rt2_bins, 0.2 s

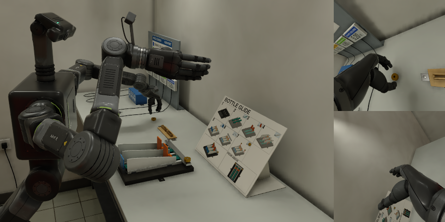R 469 -243 547, 83 54 -11, 54 -84 -8, 96, tips 15 -12 123, 21 106 124, 4 106 125, -13 107 122, -28 104 102. L 444 614 68, 0 -1 -100, -73 -69 0, 46, tips 15 -16 124, 24 -78 126, 7 -77 125, -10 -40 66, -22 -39 59. Base. Camera 275 -1138 721, 13 93 -35, 99 -13 2

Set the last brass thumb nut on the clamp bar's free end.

0 128 128 128 128 128 128 0 128 128 128 128 128 128 128 128 128 128 128 128 128 128 128 127 136 117 127 128 131 131 128 128 128 128 128 128 128 128 128 128 128 128 128 128 128 128 128 128
